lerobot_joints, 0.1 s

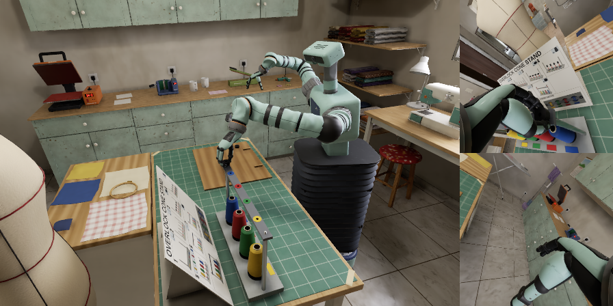R joints 138 116 -105 128 -130 103 -150, 399 -399 1142, 0 0 -100, 91 -42 0, 81, tips 13 -10 103, 18 89 104, 3 90 105. L joints 93 90 -70 87 103 -106 103, 546 496 1120, -1 0 -100, -62 -79 0, 20, tips 14 -22 105, 20 -55 105, 6 -54 105. Torso joints 229. Base. Camera 488 1316 1607, 5 -88 -48, -100 -3 -4
{"right_j1.pos": 138.0, "right_j2.pos": 116.0, "right_j3.pos": -105.2, "right_j4.pos": 128.3, "right_j5.pos": -129.8, "right_j6.pos": 103.1, "right_j7.pos": -150.3, "right_grip.pos": 100, "right_thumb_x.pos": 12.6, "right_thumb_y.pos": -10.3, "right_thumb_z.pos": 103.3, "right_index_x.pos": 17.8, "right_index_y.pos": 89.0, "right_index_z.pos": 104.3, "right_middle_x.pos": 3.4, "right_middle_y.pos": 89.6, "right_middle_z.pos": 105.3, "left_j1.pos": 93.2, "left_j2.pos": 89.9, "left_j3.pos": -70.2, "left_j4.pos": 87.1, "left_j5.pos": 103.2, "left_j6.pos": -106.3, "left_j7.pos": 103.0, "left_grip.pos": 25, "left_thumb_x.pos": 13.9, "left_thumb_y.pos": -21.8, "left_thumb_z.pos": 104.5, "left_index_x.pos": 19.8, "left_index_y.pos": -55.0, "left_index_z.pos": 105.2, "left_middle_x.pos": 6.0, "left_middle_y.pos": -53.6, "left_middle_z.pos": 105.0, "t1.pos": 229.2, "forward.pos": 0.0, "left.pos": 0.0, "turn_left.pos": 0.0}

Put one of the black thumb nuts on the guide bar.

{"right_j1.pos": 137.9, "right_j2.pos": 115.8, "right_j3.pos": -105.2, "right_j4.pos": 128.2, "right_j5.pos": -129.8, "right_j6.pos": 103.0, "right_j7.pos": -150.3, "right_grip.pos": 100, "right_thumb_x.pos": 12.6, "right_thumb_y.pos": -10.3, "right_thumb_z.pos": 103.3, "right_index_x.pos": 17.8, "right_index_y.pos": 89.0, "right_index_z.pos": 104.3, "right_middle_x.pos": 3.4, "right_middle_y.pos": 89.6, "right_middle_z.pos": 105.3, "left_j1.pos": 86.0, "left_j2.pos": 95.2, "left_j3.pos": -63.7, "left_j4.pos": 87.1, "left_j5.pos": 105.3, "left_j6.pos": -85.9, "left_j7.pos": 65.5, "left_grip.pos": 6, "left_thumb_x.pos": 14.6, "left_thumb_y.pos": -31.8, "left_thumb_z.pos": 101.3, "left_index_x.pos": 19.5, "left_index_y.pos": -48.3, "left_index_z.pos": 103.5, "left_middle_x.pos": 5.1, "left_middle_y.pos": -49.7, "left_middle_z.pos": 103.1, "t1.pos": 229.1, "forward.pos": -0.1, "left.pos": -0.1, "turn_left.pos": 0.0}
